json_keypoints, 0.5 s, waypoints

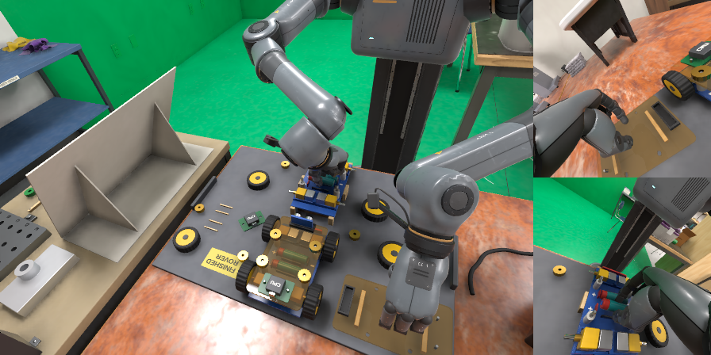R 510 -48 75, -3 -7 -100, -98 20 2, 3, tips 17 33 124, 25 60 125, 6 45 64, -14 43 57. L 744 186 64, 0 0 -100, -99 -13 0, 11, tips 17 -28 124, 25 -65 125, 6 -44 74, -13 -40 66. Camera 992 161 595, -56 -45 -69, -53 84 -12
{"right": {"points": [514.0, -39.4, 194.3, 521.3, -50.6, 74.5, 498.8, -46.0, 74.9], "thumb": [16.7, 32.9, 123.6], "index": [24.7, 60.2, 124.6], "middle": [5.6, 44.7, 63.8], "ring": [-13.6, 43.2, 56.6]}, "left": {"points": [743.8, 186.1, 184.3, 728.4, 183.9, 64.3, 758.7, 187.9, 64.2], "thumb": [17.0, -27.6, 123.6], "index": [25.2, -65.3, 124.6], "middle": [5.6, -44.0, 74.5], "ring": [-13.1, -40.3, 66.5]}}

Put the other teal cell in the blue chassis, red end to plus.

{"right": {"points": [513.8, -37.8, 186.5, 519.8, -48.1, 66.7, 500.2, -44.0, 67.0], "thumb": [20.8, 48.4, 119.0], "index": [23.7, 45.0, 118.6], "middle": [5.6, 44.8, 63.8], "ring": [-13.5, 43.3, 56.7]}, "left": {"points": [743.7, 185.7, 184.4, 728.1, 183.5, 64.4, 758.9, 187.5, 64.3], "thumb": [16.9, -26.9, 123.5], "middle": [5.6, -44.2, 73.9], "ring": [-13.2, -40.4, 66.5]}}
